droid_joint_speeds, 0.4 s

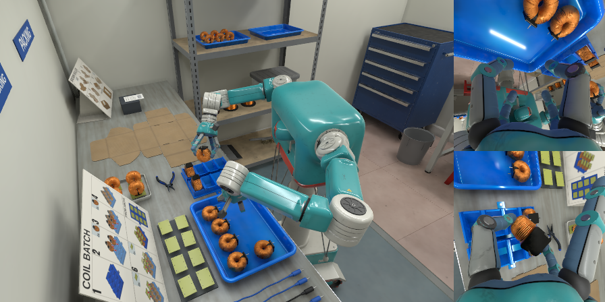R joints 78 27 -47 101 -110 78 -66, 479 57 950, 26 57 -78, 86 -50 -8, 55, tips 0 -35 123, 98 0 107, 0 33 123, -98 0 107. L joints 60 87 -43 109 -52 84 46, 388 302 943, -15 -52 -84, 97 7 -22, 68, tips 0 41 123, 41 0 123, 0 -41 123, -41 0 123. Torso joints 327. Base. Camera 510 957 1604, -11 -81 -58, -99 15 -2

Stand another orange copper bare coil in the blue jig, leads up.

[0.17, 0.02, -0.12, 0.01, -0.16, 0.47, 0.90, 0.68, 0.000, 0.000, 0.000, 0.000, 0.000, 0.000, 0.000, 0.000, 0.000, 0.000, 0.000, 0.000, -0.19, 0.36, 0.05, 0.31, -0.41, 0.15, -0.84, 0.46, 0.000, 0.000, 0.000, 0.000, 0.000, 0.000, 0.000, 0.000, 0.000, 0.000, 0.000, 0.000, 0.000, 0.000, 0.000, 0.000]
